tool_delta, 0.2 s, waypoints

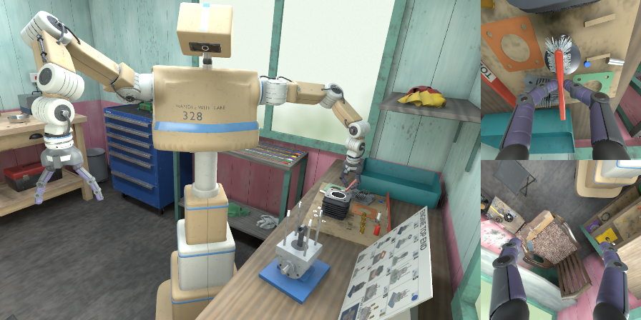R -440 390 661, 0 100 0, 97 0 24, 126, tips 0 -74 146, 0 74 147. L 572 581 1223, 14 98 16, -79 2 61, 5, tips 0 11 145, 0 -11 146. Base. Camera 1519, 2 36 93, 100 -6 0

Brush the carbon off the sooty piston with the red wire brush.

R499499501500500500500i500500500 L486501503500500500495t500478488i500532480 B500500500
